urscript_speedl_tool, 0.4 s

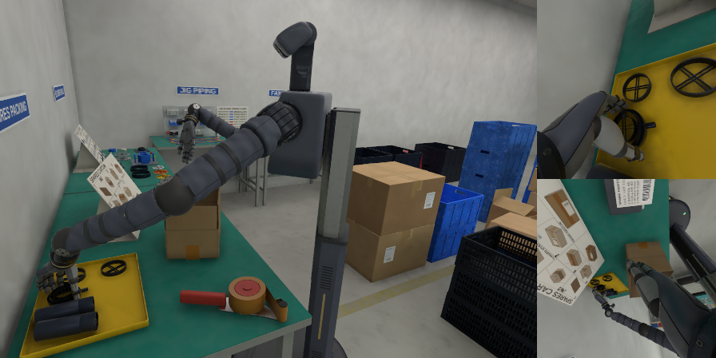R -411 266 1324, -47 10 -88, 39 91 -10, 30, tips 56 104 74, 27 144 97, 4 153 102, -18 145 98, -40 121 88. L -556 602 736, 4 100 -3, 86 -5 -52, 87, tips 16 4 125, 21 -98 126, 4 -99 125, -13 -100 122, -28 -100 105. Base. Camera 625, 1 30 95, 100 -5 0

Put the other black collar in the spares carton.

speedl(in_tool([0.000, 0.000, 0.000, 0.00, 0.00, 0.00]), a=5) # right
rq_move(178) # right
set_thumb([0.000, 0.000, 0.000]) # right
set_index([0.000, 0.000, 0.000]) # right
set_middle([0.000, 0.000, 0.000]) # right
set_ring([0.000, 0.000, 0.000]) # right
set_little([0.000, 0.000, 0.000]) # right
speedl(in_tool([0.000, 0.000, 0.000, 0.00, 0.00, 0.00]), a=5) # left
rq_move(52) # left
set_thumb([-0.001, -0.011, 0.000]) # left
set_index([0.000, 0.010, 0.000]) # left
set_middle([0.000, 0.019, 0.000]) # left
set_ring([0.000, 0.019, 0.000]) # left
set_little([0.001, 0.020, 0.008]) # left
set_base([0.000, 0.000, 0.000])
